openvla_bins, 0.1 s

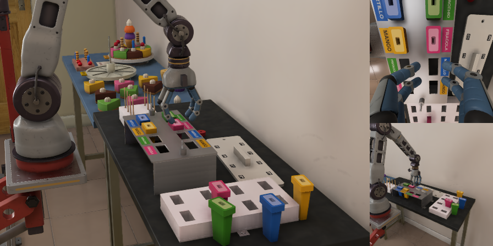R -14 -21 1621, 1 93 36, 95 -13 29, 43, tips 18 -29 147, 18 30 147, -18 29 147, -18 -30 147. Camera 698, -1 -94 -35

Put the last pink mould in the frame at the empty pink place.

132 134 111 128 128 128 87 128 128 128 128 128 128 128 128 128 128 128 128
